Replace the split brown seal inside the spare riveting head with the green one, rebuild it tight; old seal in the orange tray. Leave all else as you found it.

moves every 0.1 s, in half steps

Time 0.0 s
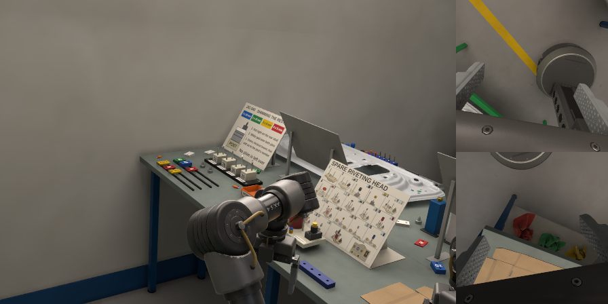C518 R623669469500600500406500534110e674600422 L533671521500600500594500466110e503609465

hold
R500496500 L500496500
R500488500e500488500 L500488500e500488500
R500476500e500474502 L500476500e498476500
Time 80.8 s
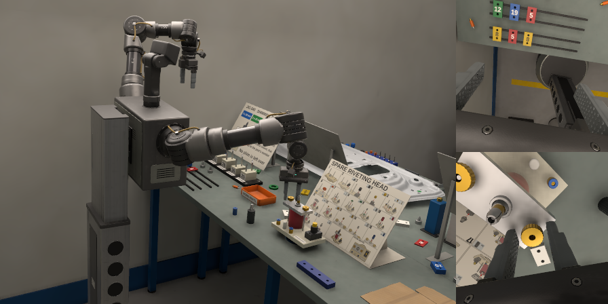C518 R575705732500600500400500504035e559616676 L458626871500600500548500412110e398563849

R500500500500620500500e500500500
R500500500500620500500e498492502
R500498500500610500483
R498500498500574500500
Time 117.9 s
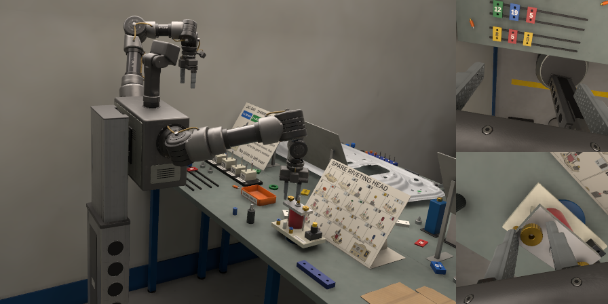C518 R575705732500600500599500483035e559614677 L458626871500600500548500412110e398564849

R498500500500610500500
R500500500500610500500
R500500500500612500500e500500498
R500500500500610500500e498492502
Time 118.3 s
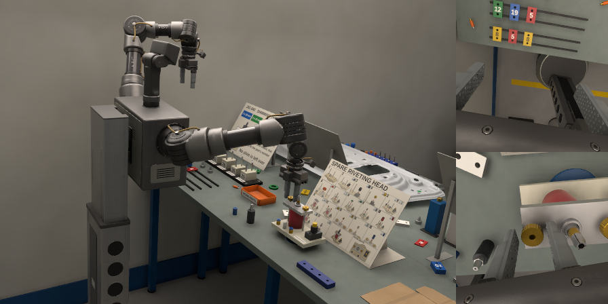C518 R575705732500600500557500418035e559616676 L458626871500600500548500412110e398563849

R500500500500610500500
R500500500500610500500e500500500
R500500500500610500500e498494502
R500500500500610500500
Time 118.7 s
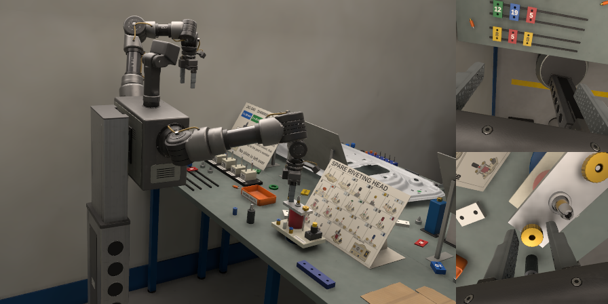C518 R575705732500600500484500401035e559615677 L458626871500600500548500412110e398563849

R500500498500612500500e500502500
R500500498500612500500e498494502
R498500500500586500483
R498500500500546500500
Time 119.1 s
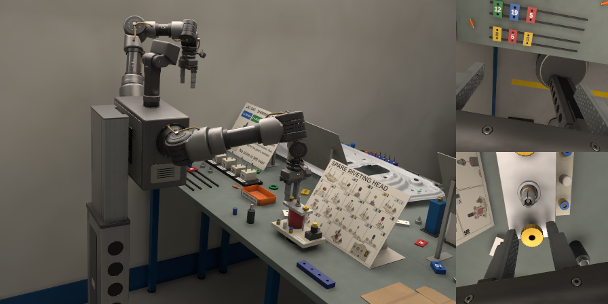C518 R575705732500600500422500438035e559615676 L458626871500600500548500412110e398563849

R500500500
hold
hold
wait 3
R500498500
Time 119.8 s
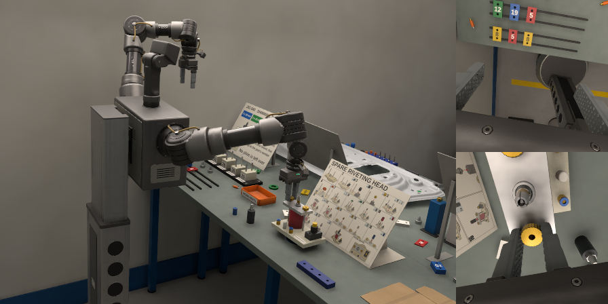C518 R575705732500600500418500443023e559615676 L458626871500600500548500412110e398563849

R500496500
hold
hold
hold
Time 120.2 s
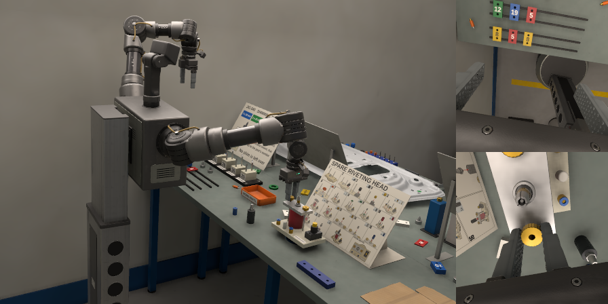C518 R575705732500600500418500443023e559615676 L458626871500600500548500412110e398563849

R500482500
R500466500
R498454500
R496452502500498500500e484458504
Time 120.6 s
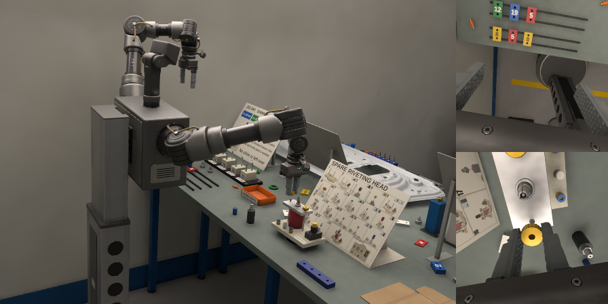C518 R575698732500600500418500443024e558612676 L458626871500600500548500412110e398563849

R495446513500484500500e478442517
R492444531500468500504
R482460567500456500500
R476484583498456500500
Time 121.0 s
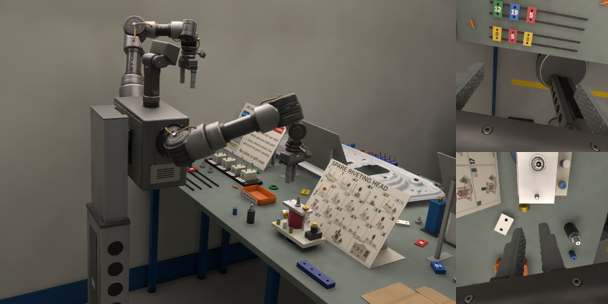C518 R573689738500600501430501428018e554603682 L458626870500600500548500412110e398564849

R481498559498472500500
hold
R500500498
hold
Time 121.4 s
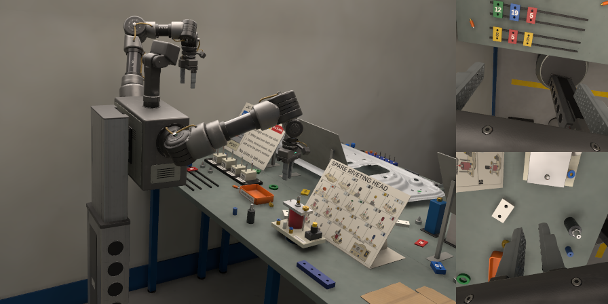C518 R571689746500600499440500420018e554602689 L458626871500600500548500412110e398564849

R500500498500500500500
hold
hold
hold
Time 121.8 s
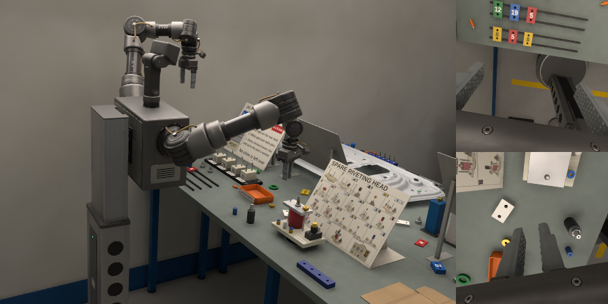C518 R571689746500600499440499420018e554602689 L458626871500600500548500412110e398564849

R501500494500502500517
R509500477500510500500
R521500455500522500500
R534500428500538500500
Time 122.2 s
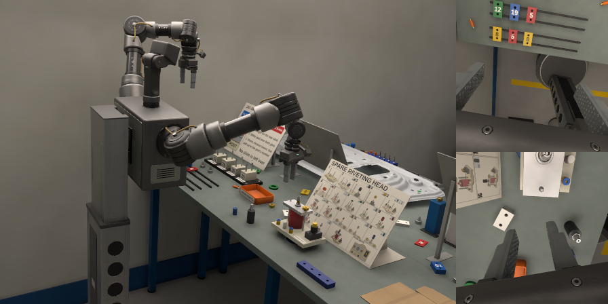C518 R573689740500600499432499427035e554602686 L458626871500600500548500412110e398564849

R545500406502550500500
R551500391502558500500
R549504391500558500500e495514420
R543524408500560500500e499524438
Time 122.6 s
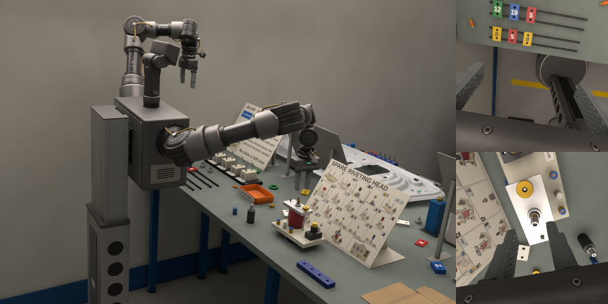C518 R584689719500600500408500460035e554606669 L458626870500600500548500412110e398564849

R534546429500558500500e504534453
R520560461500540500500
R508562485500518500500
R500556498
